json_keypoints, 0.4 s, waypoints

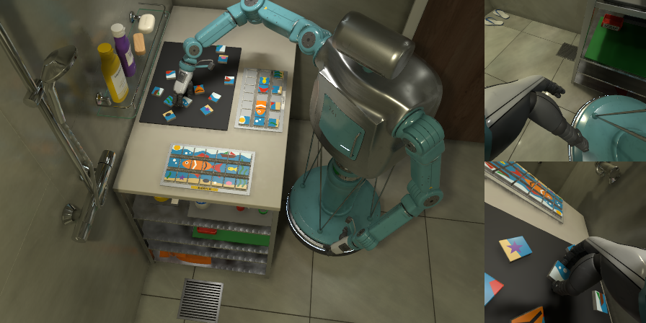R 465 -540 830, 0 0 -100, 93 38 0, 38, tips 15 19 125, 21 72 126, 4 72 125. L 213 190 472, -42 -51 -75, -87 -3 50, 96, tips 15 12 123, 21 -106 124, 4 -106 125. Base. Camera 954 572 2219, -31 -44 -84, -82 57 0
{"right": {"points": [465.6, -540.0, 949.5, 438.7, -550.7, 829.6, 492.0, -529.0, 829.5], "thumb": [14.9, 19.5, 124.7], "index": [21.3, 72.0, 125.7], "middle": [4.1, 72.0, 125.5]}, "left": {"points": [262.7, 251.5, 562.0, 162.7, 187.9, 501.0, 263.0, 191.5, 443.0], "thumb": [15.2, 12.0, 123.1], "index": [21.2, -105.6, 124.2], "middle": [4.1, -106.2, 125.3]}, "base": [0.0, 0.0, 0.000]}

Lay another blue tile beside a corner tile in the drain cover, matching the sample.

{"right": {"points": [451.6, -526.3, 981.1, 434.2, -537.6, 861.1, 468.2, -515.1, 861.0], "thumb": [16.0, 31.0, 122.7], "index": [20.3, 65.2, 124.3], "middle": [4.0, 67.6, 124.0]}, "left": {"points": [262.6, 251.6, 562.0, 162.6, 188.0, 501.1, 263.0, 191.6, 443.0]}, "base": [-0.1, -0.1, 0.000]}
